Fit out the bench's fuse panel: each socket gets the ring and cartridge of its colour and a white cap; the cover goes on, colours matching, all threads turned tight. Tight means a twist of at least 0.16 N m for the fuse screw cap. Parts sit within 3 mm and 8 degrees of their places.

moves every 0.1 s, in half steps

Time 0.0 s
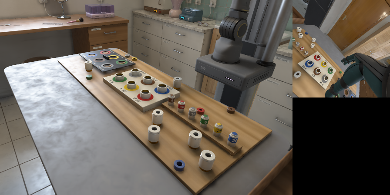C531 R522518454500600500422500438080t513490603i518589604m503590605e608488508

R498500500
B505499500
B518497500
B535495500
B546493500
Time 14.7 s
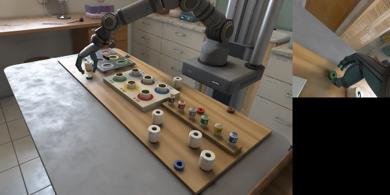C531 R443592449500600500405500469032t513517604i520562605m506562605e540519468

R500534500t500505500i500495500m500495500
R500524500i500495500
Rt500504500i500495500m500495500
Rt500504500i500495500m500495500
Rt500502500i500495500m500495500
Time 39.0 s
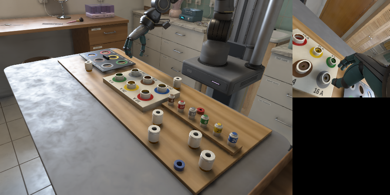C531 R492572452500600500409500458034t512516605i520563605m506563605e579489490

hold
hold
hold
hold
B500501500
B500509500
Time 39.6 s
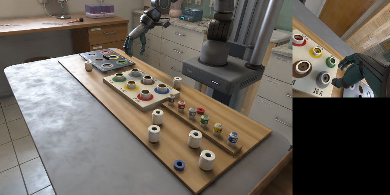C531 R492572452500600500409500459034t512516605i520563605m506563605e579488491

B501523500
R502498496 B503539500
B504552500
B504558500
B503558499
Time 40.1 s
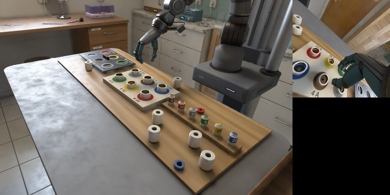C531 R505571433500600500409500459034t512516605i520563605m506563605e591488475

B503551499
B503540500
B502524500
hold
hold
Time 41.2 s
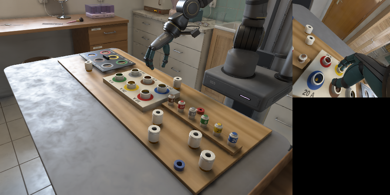C531 R513571422500600500409500459034t512516605i520563605m506563605e600488461

R525492481500510500500
R549498460500520498500
R572508443500528498500
R592520425500534500500
R603528416500538502500
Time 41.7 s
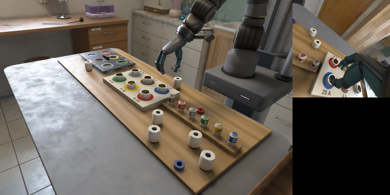C531 R525573413501600500404501472036t512515605i520564605m506564605e603488464

R610532411500542502500
R612536410500542502500
R608540411500542502500
R601548418500540502500
R577550437498532500500
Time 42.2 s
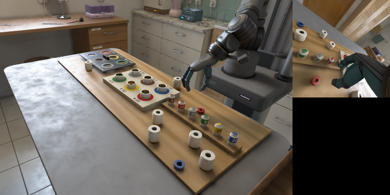C531 R546580396500600501400500499036t512515605i520564605m506564605e604489456

R549550460498524500500
R525538481
hold
hold
hold
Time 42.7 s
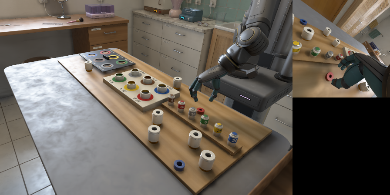C531 R550586392500600500400500507036t512515605i520564605m506564605e603490448

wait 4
R496500501
hold
hold
hold
R498510502t501502500i500499500m500498500
R498520502t501504499m500499500
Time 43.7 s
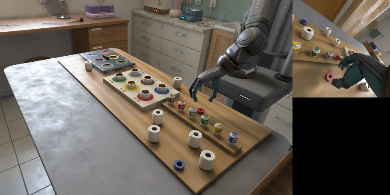C531 R550586392500600500400500507036t512515605i520563605m506564605e603490448

R498534502t500501500m500499500
R498542500i500499500
R498546500
R498544500t500502500i500498500m500498500
R498534500t500505500i500496500m500496500
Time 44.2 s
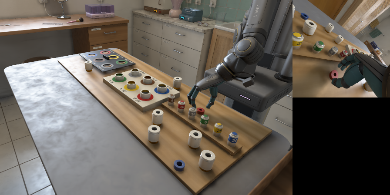C531 R550594392500600500400500507033t512516605i520562605m506562605e602492443

R500524502i500496500m500496500
Rt500505500i500496500m500496500
R500506502t500504500i500496500m500496500
Rt500504500i500496500m500496500
Rt500499500i501500500m500496500
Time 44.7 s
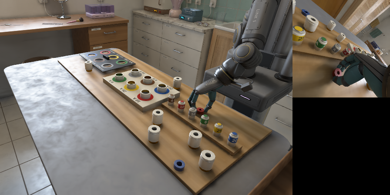C531 R550597392500600500400500506022t513522605i520557605m506556605e602493441

R498500500t500501500m499500500
Rt501506499i500498500m500499500
Rt501511497i499495499m500498499
Rt500506498i499497499m500498499
R498496502t500506499i499496499m500497499
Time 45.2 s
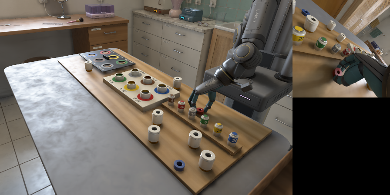C531 R550597392500600500400500507019t512524604i520557605m506556605e602493441

R496480501500496500500t501506499i499495499
R489458505500490500500
R462432511500480500500t501508498i499495499m500496499
R429414521500468500500
R391416532500460500500
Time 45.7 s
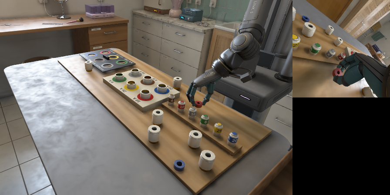C531 R546589393500600500400500498019t512524604i520556605m506555605e602491448

R366430539500454500500
R351450545500452500500
R343466546500452502500t501510497i499494498m499496498
R341484548500452502500t502511497i499493498m499495498
R347502547499454504500t502512497
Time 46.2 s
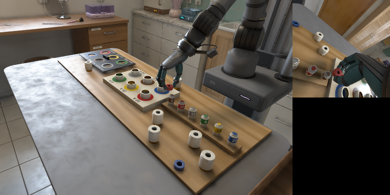C531 R520579401502600500405502469018t512524604i520556605m505554605e596490452

R378524539499462504500
R418540528498472504500
R458536515
R481524506t501508498i500495499m500498499
R494510501500496500500
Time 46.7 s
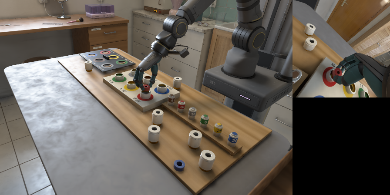C531 R503584406500600500412500452018t512524604i520556605m505554604e582495453

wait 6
R500500500
hold
hold
R500502500
R502504500
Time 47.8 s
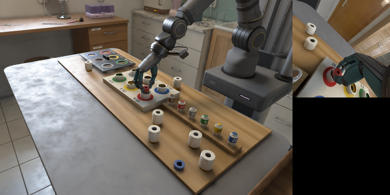C531 R503585406500600500413500451018t512524604i521556605m505554604e582495453

R502506500
R502506500
R500508502
R500508502
R498508502
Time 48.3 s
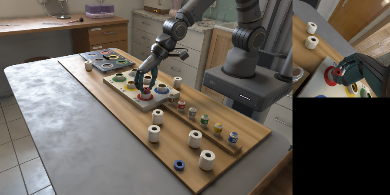C531 R504587406500600500413500451018t512524604i521556605m505554604e582495453

hold
hold
hold
Rt501507499
R500500500t500503500i500498500m500499500
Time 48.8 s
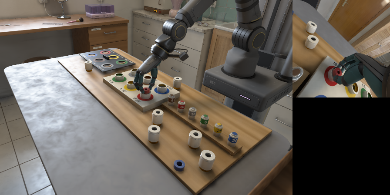C531 R503587406500600500413500451018t512524604i521556605m505555604e581495452

Rt500499500i500501500m500501500
Rt500499500i500501500
Rt500498500i500502500m500502500
R500498500t500498500i500502500m500503500
Rt500494500i500506500m500505500
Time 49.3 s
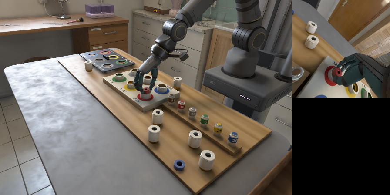C531 R504587406500600500413500451024t512522605i521559606m505558605e581495452

Ri499504500m500505500
Rt501495500
hold
R498498500
R498490500
R498482500
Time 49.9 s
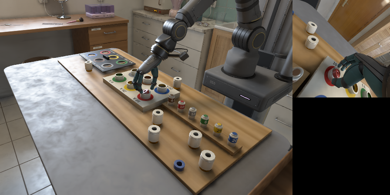C531 R504587406500600500413500451033t513516605i520562606m505562605e581495453

R493482493
R488486486
R480494481
R478498481
R484502486
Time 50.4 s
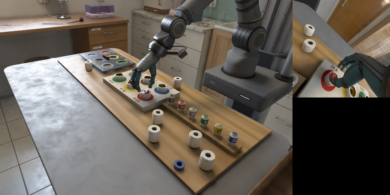C531 R502584404500600500413500451033t513516605i520562606m505562605e581496451

hold
R497500496
hold
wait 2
R500502500
R500504500
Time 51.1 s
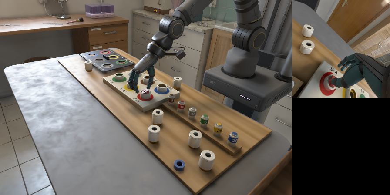C531 R500584403500600500413500451033t513516605i520562606m505562605e580496451

R500508500
R498510502
R498512502
R498512502
R500510500
